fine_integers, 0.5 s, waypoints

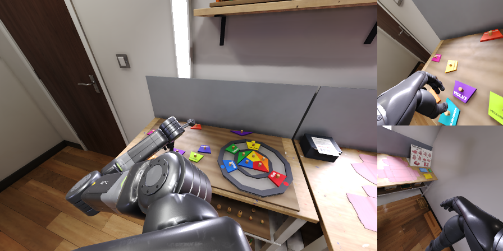R 313 -386 552, 0 0 -100, 100 0 0, 96, tips 15 -12 123, 21 106 124, 4 106 125, -13 107 122, -28 104 102. L 3 592 81, 1 0 -100, 42 -91 1, 27, tips 15 -26 125, 24 -68 126, 6 -68 126, -10 -40 66, -21 -39 60. Base. Head 79 36. Camera 30 86 583, 12 80 -59, 98 -19 -5
31257,-38624,55211,22197,22202,48,9600,1493,-1202,12307,2112,10564,12424,394,10632,12533,-1255,10667,12163,-2816,10435,10223,300,59205,8145,30621,6815,66,2719,1459,-2574,12476,2381,-6803,12586,590,-6784,12572,-953,-4021,6582,-2150,-3916,5964,0,0,0,13807,6216

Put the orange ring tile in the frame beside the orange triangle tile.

31245,-38652,55180,22195,22196,40,9600,1492,-1200,12307,2113,10562,12425,393,10631,12533,-1256,10666,12164,-2816,10434,10224,-7865,59890,5918,29509,10672,14,2720,1467,-2531,12478,2379,-6810,12585,587,-6825,12571,-952,-4020,6590,-2134,-3918,5974,-3,-11,-1,13801,6213
